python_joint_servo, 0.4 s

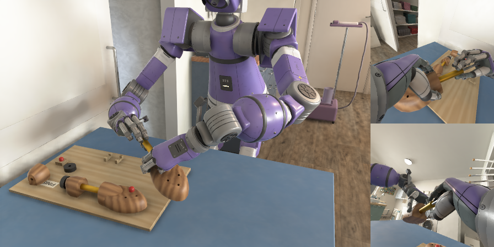R joints 47 36 -35 94 -16 24 78, 559 -46 165, 44 83 -36, 44 15 89, 27, tips 15 26 125, 24 68 126, 6 68 125, -10 40 66. L joints 87 28 -57 66 98 -62 7, 594 28 139, -39 -54 -74, -85 51 8, 56, tips 15 -11 124, 24 -80 125, 7 -82 125, -10 -43 55. Torso joints 441. Base. Camera 1166 415 559, -80 -43 -41, -47 88 -1
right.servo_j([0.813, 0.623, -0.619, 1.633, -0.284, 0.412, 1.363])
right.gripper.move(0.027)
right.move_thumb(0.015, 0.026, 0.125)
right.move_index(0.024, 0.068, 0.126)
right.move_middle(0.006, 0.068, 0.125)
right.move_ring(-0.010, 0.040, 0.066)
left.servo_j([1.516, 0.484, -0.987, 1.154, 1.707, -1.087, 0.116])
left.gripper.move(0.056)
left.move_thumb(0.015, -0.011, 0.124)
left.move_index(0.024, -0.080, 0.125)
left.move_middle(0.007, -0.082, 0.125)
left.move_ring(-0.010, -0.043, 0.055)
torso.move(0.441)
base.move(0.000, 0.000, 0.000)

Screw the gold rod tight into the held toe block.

right.servo_j([1.072, 0.571, -0.675, 1.285, -0.549, 1.062, 0.948])
right.move_index(0.024, 0.067, 0.126)
right.move_middle(0.006, 0.067, 0.125)
left.servo_j([1.516, 0.485, -0.986, 1.155, 1.709, -1.089, 0.116])
left.gripper.move(0.041)
left.move_thumb(0.022, -0.067, 0.101)
left.move_index(0.020, -0.048, 0.117)
left.move_middle(0.006, -0.054, 0.116)
